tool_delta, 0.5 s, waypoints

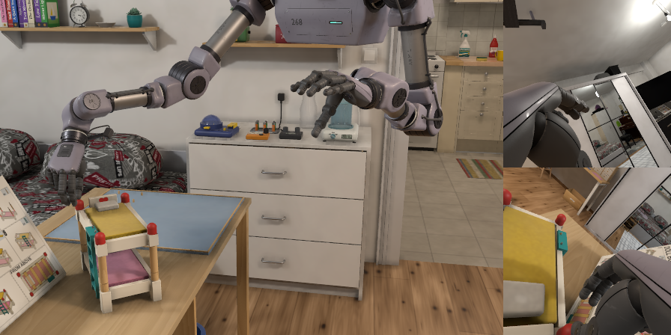R -448 468 1320, -1 100 1, -9 1 -100, 29, tips 15 26 123, 23 70 125, 5 70 125, -11 40 65, -27 38 60. L 111 202 1075, -71 54 -45, 34 83 45, 96, tips 15 12 123, 26 -105 124, 5 -106 125, -16 -106 122, -40 -102 103. Base. Camera 679, 0 28 96, 100 0 0

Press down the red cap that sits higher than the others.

R507494517499502500506t500494502i500500500m500500500r500500500l500500499 L499501499500500500500 B500500500
